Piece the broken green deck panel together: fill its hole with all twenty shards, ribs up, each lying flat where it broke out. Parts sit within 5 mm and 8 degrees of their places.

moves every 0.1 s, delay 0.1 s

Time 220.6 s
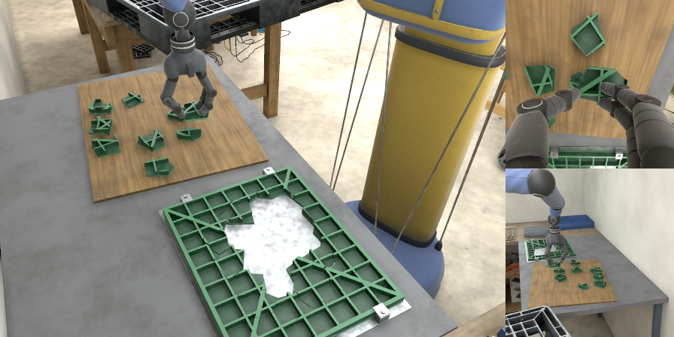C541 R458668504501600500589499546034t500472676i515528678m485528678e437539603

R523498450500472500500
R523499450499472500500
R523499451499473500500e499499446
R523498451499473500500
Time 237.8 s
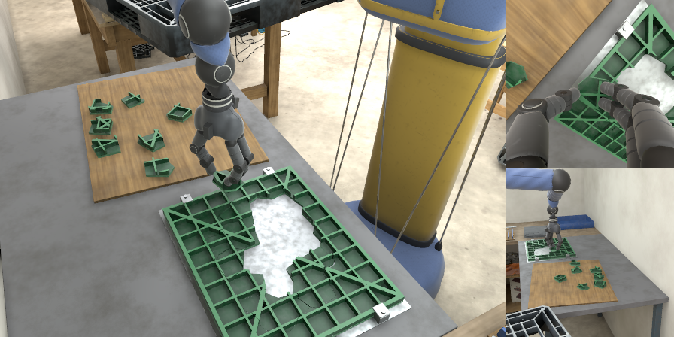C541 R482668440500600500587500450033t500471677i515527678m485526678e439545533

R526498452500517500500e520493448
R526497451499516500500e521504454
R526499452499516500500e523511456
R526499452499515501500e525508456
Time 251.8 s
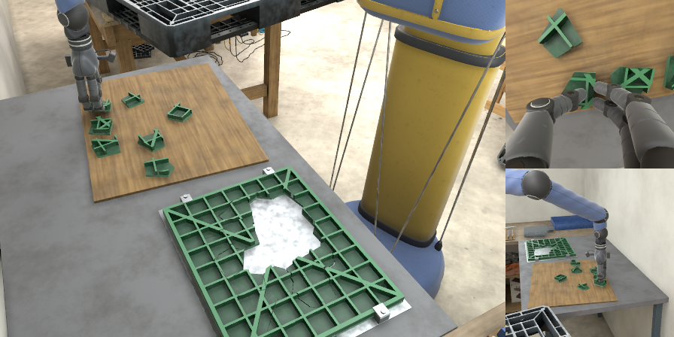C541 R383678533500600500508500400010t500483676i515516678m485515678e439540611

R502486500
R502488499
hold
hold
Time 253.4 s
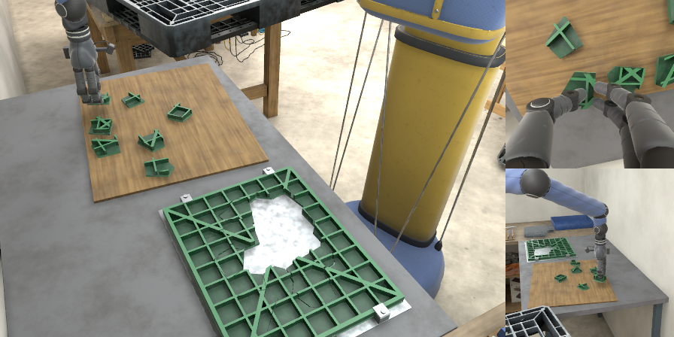C541 R384672532500600500509500400010t500483676i515516678m485515678e439538613

R524489476501494500500
R530494468500491500500
R535496463500489499500
R537497461500487499500e493498473
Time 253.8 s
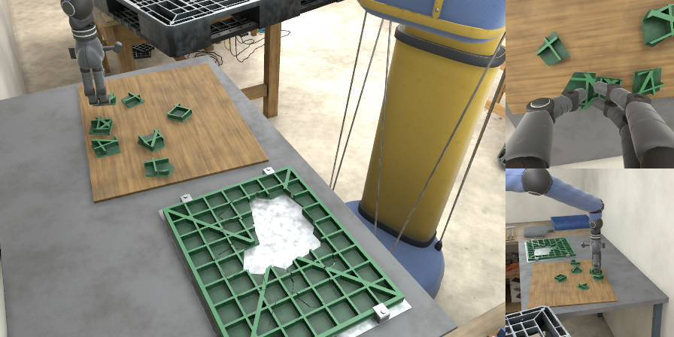C541 R393668522500600500518500402010t500483676i515516678m485515678e438536609

R538498460500485500500e493498471
R538498460500484500500e495499471
R539499460500484499500e496500469
R538498459500483499500
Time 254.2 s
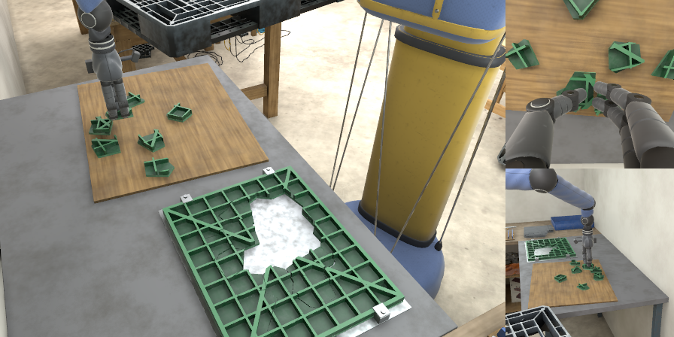C541 R409668504500600501539501408010t500483676i515516678m485515678e435535598

R538499460500482500500
R538499460499481500500e496502465
R538498460499481500500e497499463
R538497460500481500500e498501459
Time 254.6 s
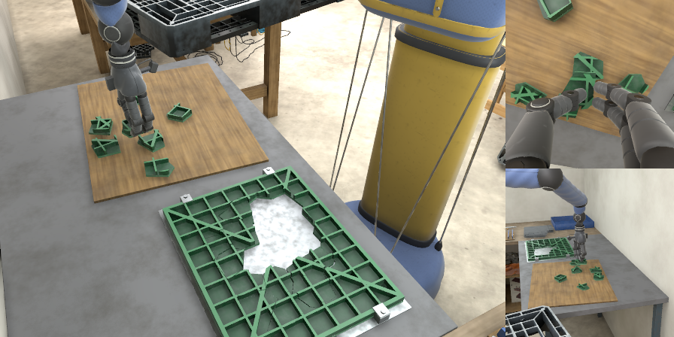C541 R426669486500600501563500423010t500483676i515516678m485515678e434534582

R539497460500480500500e499500457
R538499460500480500500e502501457
R538499459500479500500e502501454
R538499460500480499500e504501455
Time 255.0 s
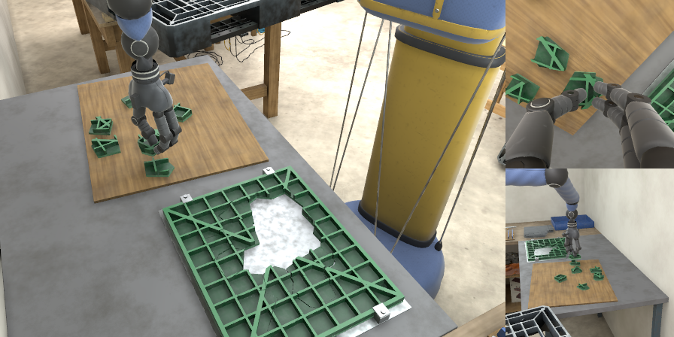C541 R442668468500600501584501445010t500483676i515516678m485515678e434534563

R538498460500480499500e506502455
R538498460499480500500e508501456
R538498460499480500500
R538498460500481500500
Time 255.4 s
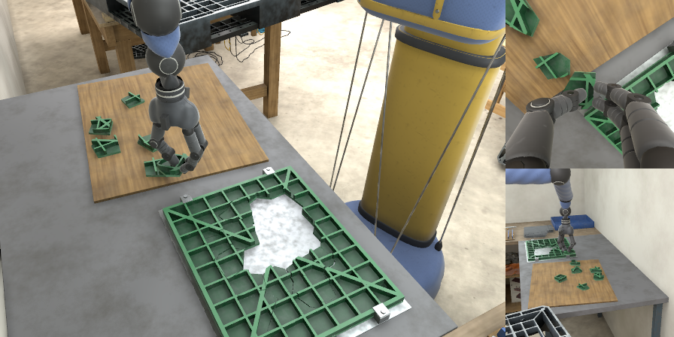C541 R458668449500600501597500474010t500483676i515516678m485515678e437533542

R538499460500482500500
R538498460499482500500e516498453
R538498460499482501500e518498453
R538498460500483501500e520502453
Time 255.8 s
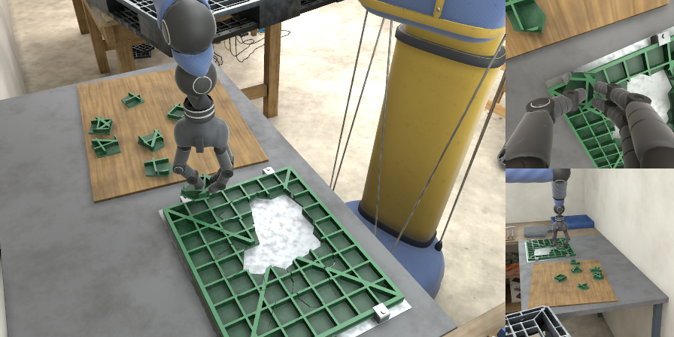C541 R474668431500600501600500503010t500483676i515516678m485515678e443533521

R539499461500485500500e522503455
R536497461499486500500
R535499463499487500500
R533502467500490500500
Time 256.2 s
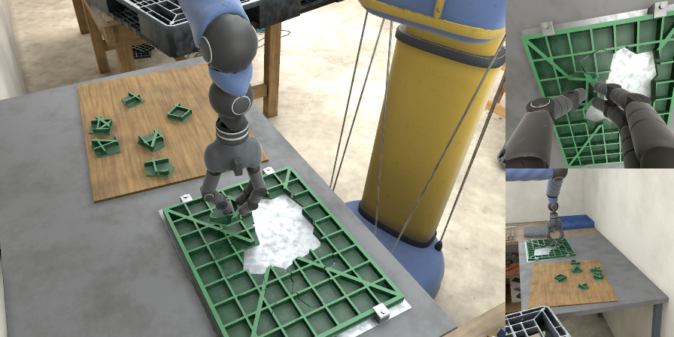C541 R490668413499600501596500527010t500483676i515516678m485515678e453533501

R529503470500492500500
R523507476499493500500e519505473
R517510483499495500500e515507480
R510510491499497500500
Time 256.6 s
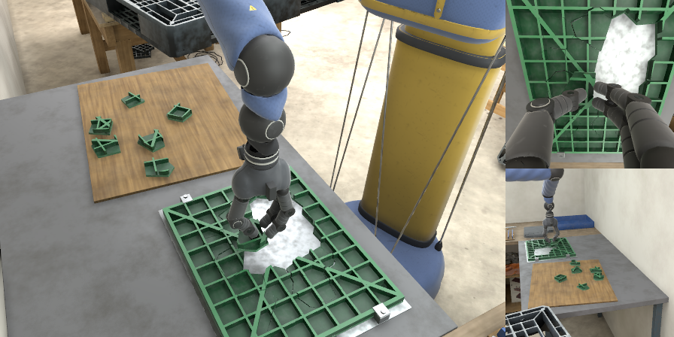C541 R503671400500600501591500540010t500483676i515516678m485515678e463535486

R505510496499498500500
R502508499
R502505500
R502502500
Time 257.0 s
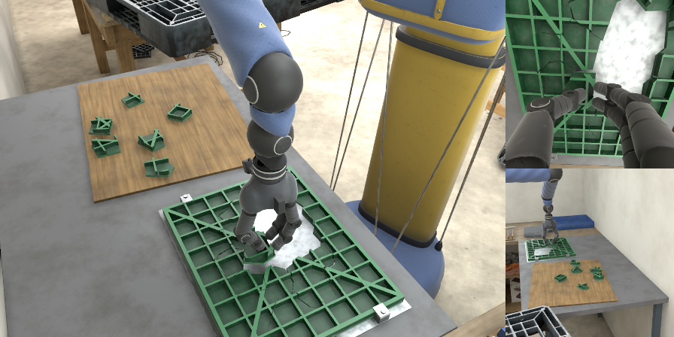C541 R505676397500600500590500544010t500483676i515516678m485515678e465538483

R502500500500500501500
R501499500
hold
hold
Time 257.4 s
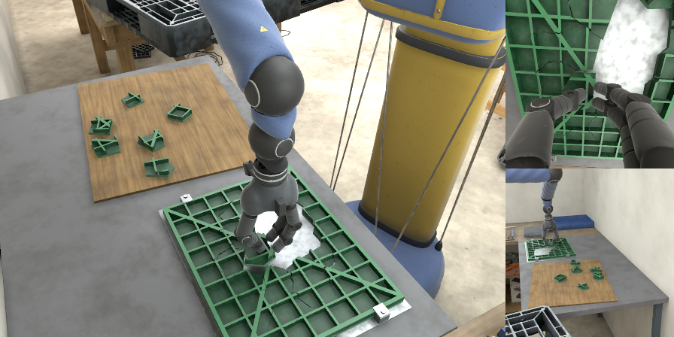C541 R505677397499600500590501544010t500483676i515516678m485515678e466539483

hold
hold
R501500499501500500500
R501501499
R501502500
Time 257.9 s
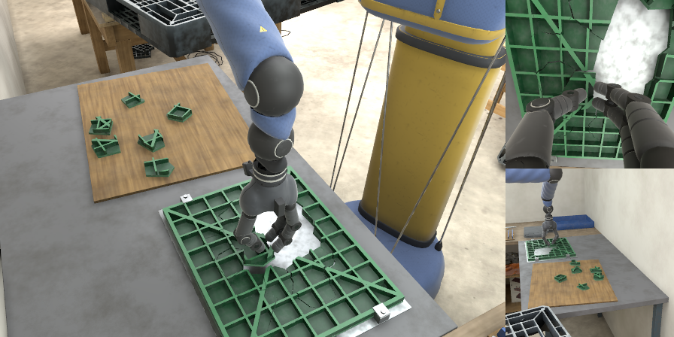C541 R505677397499600501590500544010t500483676i515516678m485515678e466539482

R501502500
R501504500
R501505500
R501506501
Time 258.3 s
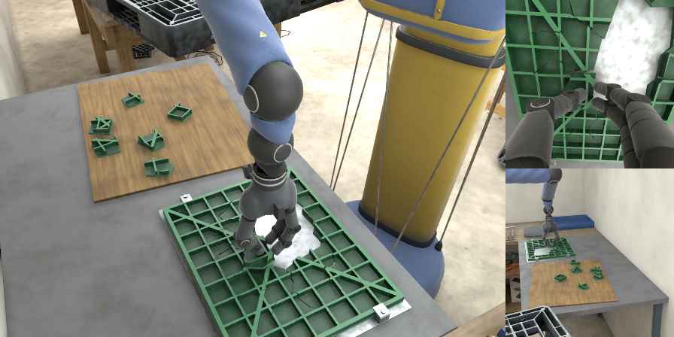C541 R505679397499600501590500544010t500483676i515516678m485515678e467540482

R501506501
R502506500
R502505500
R501503500
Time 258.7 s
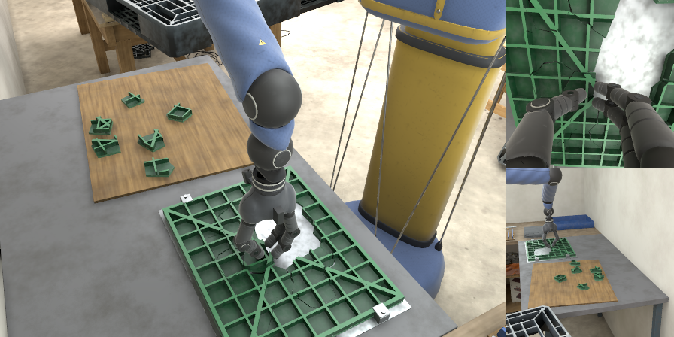C541 R505682397499600501590500544010t500483676i515516678m485515678e467542481

R500501499
R499499498
hold
R500499499
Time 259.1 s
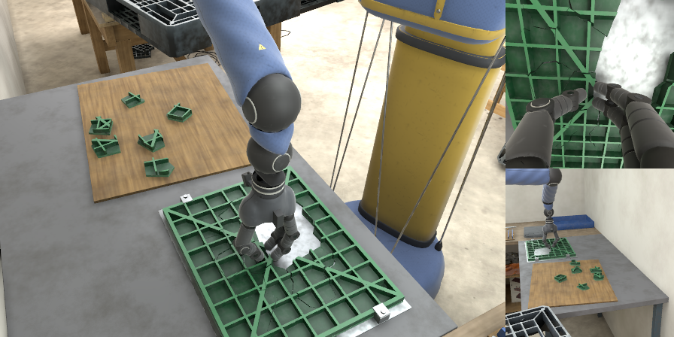C541 R504683396499600501590500544010t500483676i515516678m485515678e467543481

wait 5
R501500501t500509497i500490496m500494498
hold
hold
Rt500505498i500495498m500497499
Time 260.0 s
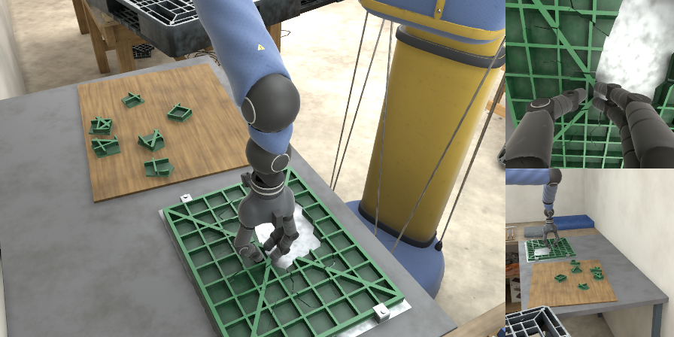C541 R504683396499600501590500544011t500483676i515516678m485516678e467543481

Rt500500499i500500501m500499500
Rt500498500i500502500m500502500
R501499500t500497500i500503500m500503500
Rt500496500i500504499m500504499
Rt500496500i500504500m500504500
Rt500496500i500503500
hold
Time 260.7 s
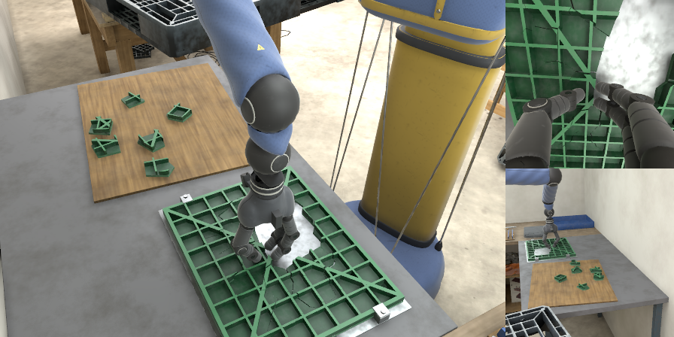C541 R504683396499600501590500544018t500479676i515520678m485519677e467543481

Rt500498500
hold
R501496500
R501493500
R502489500t500501501m500501500
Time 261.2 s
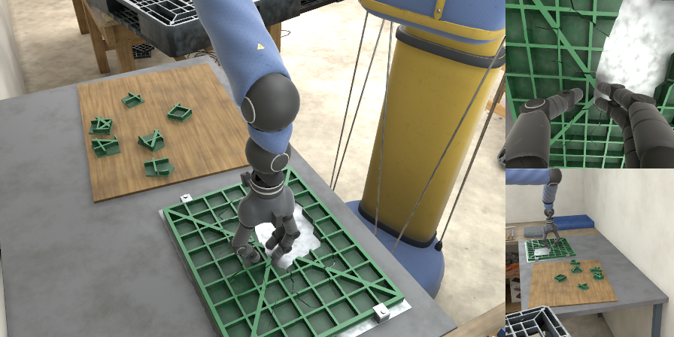C541 R504682396499600501590500544022t500476676i515522678m485521678e467543481

R502487501
R501487501
R501489500t500499500
R501492500t500499500
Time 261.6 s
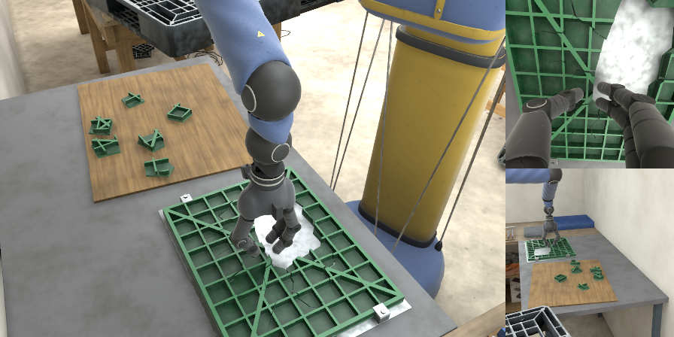C541 R504677396499600501590500544022t500477677i515522678m485521678e466540482

R502495500
R502497500
hold
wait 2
R499492502500502500500t500492500i500508500m500509500
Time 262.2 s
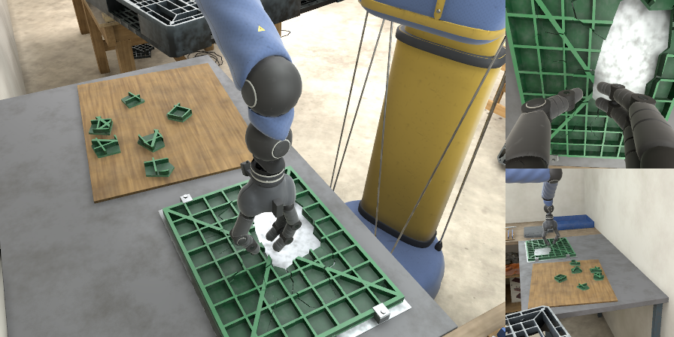C541 R504676396499600501590500544023t500476677i515522678m485521678e466539482

R496486505500503500500t500484500i500517500m500517500
R489484512500505500500t500484500i500517500m500517500
R482486521500507500500
R474490528500510500500e479493528
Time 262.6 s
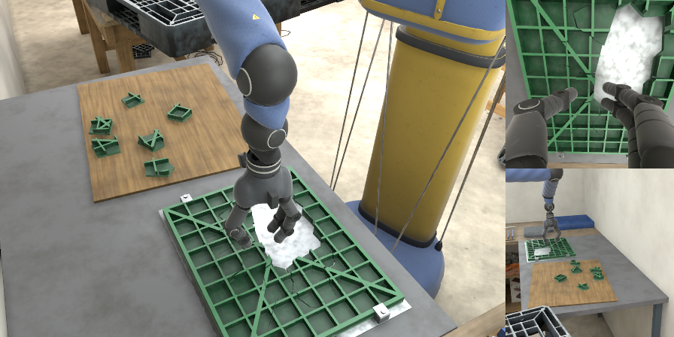C541 R501671399499600501592500539049t500464677i515535679m485535678e463536486

R469495533500512499500
R466497536500514499500
R466499537501515500500e478502538
R466499537501517500500e479502538
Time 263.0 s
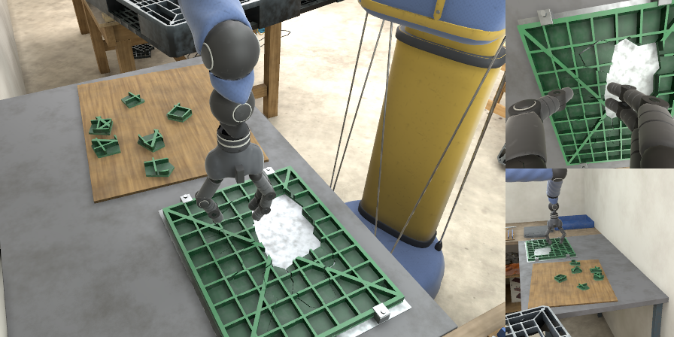C541 R488669413500600500598500522058t500459677i515540679m485540678e452534502

R465498537500518500500e479502542
R465499537500519500500e481503542
R465499537501520500500e484505541
R466499537501520500500
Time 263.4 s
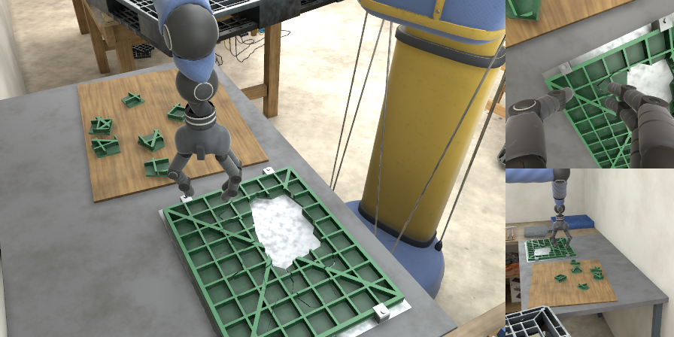C541 R472669430501600500600499494058t500459677i515540679m485540678e443534522

R465498536500521501500
R465499537500521501500
R465499538500521500500e490501541
R465499538500522500500e492500540
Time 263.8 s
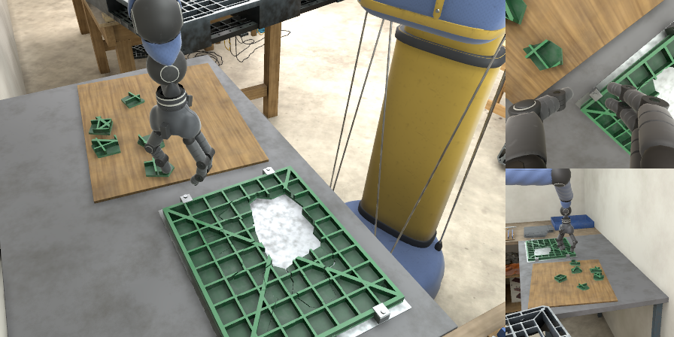C541 R456669447500600500593500463058t500459677i515540678m485540678e437536542

R465498537500522500500e493502539
R465498537500522500500e495504540
R465499537500521500500e496504537
R465498537500521501500
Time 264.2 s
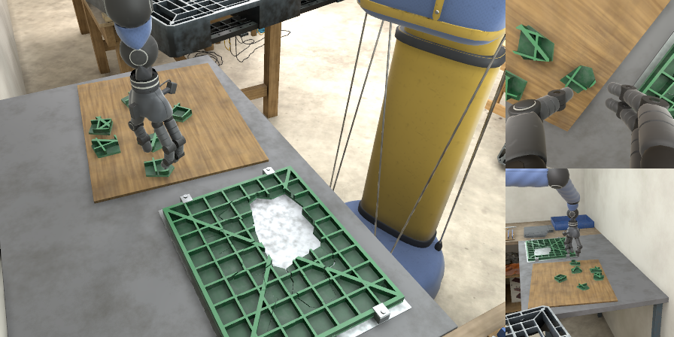C541 R439669464501600500575499434058t500459677i515540678m485540678e434536561

R466498538501521501500
R465498538501520500500
R465499536500518500500e501502531
R465499537500518501500e502499530
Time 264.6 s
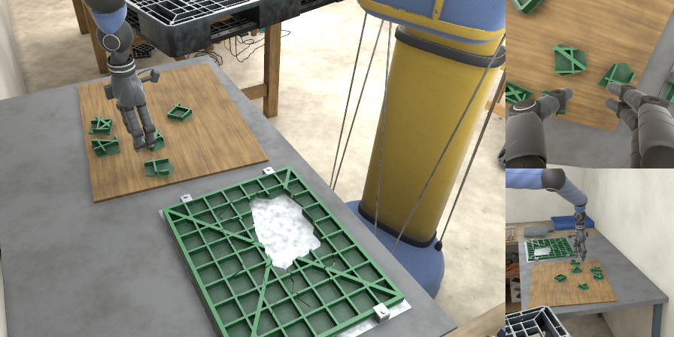C541 R423669480501600500550500414058t500459677i515540678m485540678e433537577

R465498537500517501500
R467498536500515501500
R468498535500514501500
R472499530501511500500
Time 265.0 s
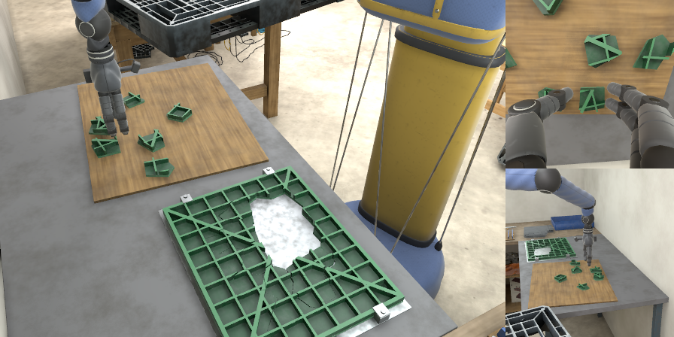C541 R407669497500600500526500404058t500459677i515540678m485540678e435537591

R476501526501509500500e502501510
R481503521500507501500e501501508
R485504517500505501500
R491506511
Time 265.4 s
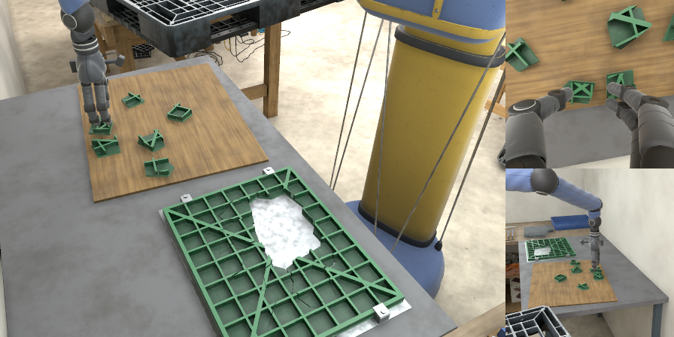C541 R396670509501600500512500401058t500459677i515540678m485540678e436537598

R497508504500501500500
R500506501500501501500
R501503500
R502501500
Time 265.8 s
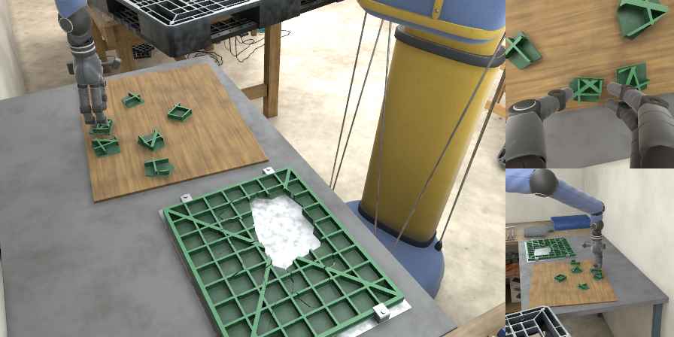C541 R393674512500600500509500400058t500459677i515540678m485540678e436539599

R501500500500500500500
R501499500
hold
hold
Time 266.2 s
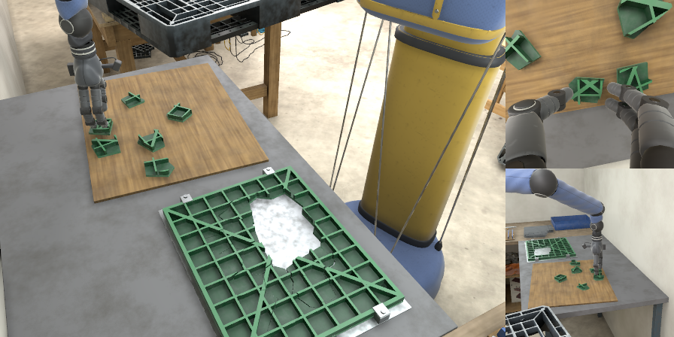C541 R393675512500600500509500400058t500459677i515540678m485540678e436540599

hold
hold
R502498500
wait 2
R502502500
R502506500
R502509500
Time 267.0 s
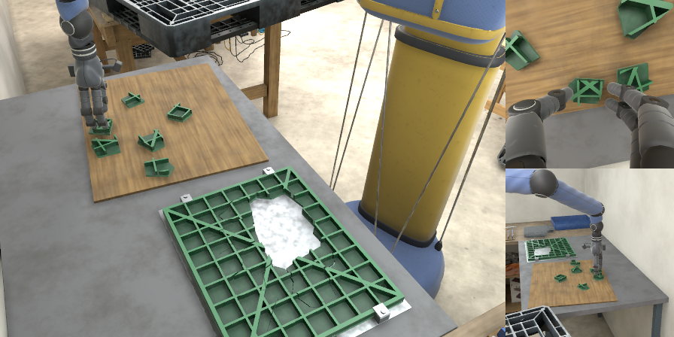C541 R393676512500600500509500400058t500459677i515540678m485540678e436540599

R501509500500501500500
R501508500
R502506501
R502503501
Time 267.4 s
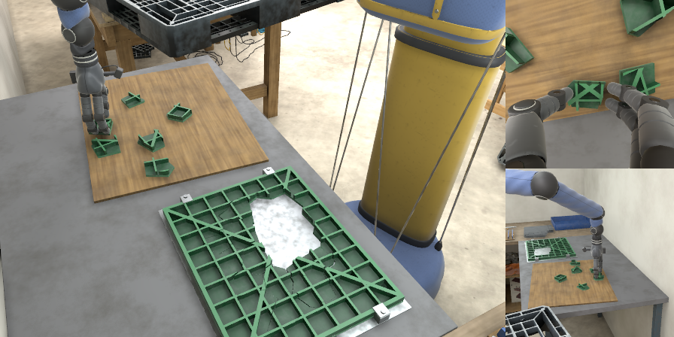C541 R393681512500600500508500400058t500459677i515540678m485540678e436542597

R501501500
R501499500
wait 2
Rt500505500i500495500m500496500
Ri500494500m500495500
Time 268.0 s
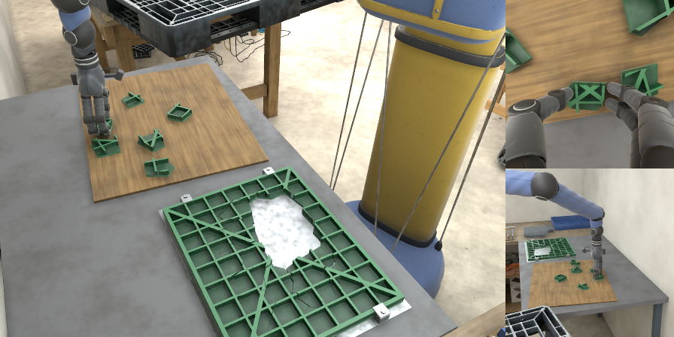C541 R393682512500600500508500400058t500459677i515540678m485540678e436543597

R501499500t500505500
Rt500506500i500494500m500495500
Ri500499500m500495500
Rt500501499i500498499m500499500
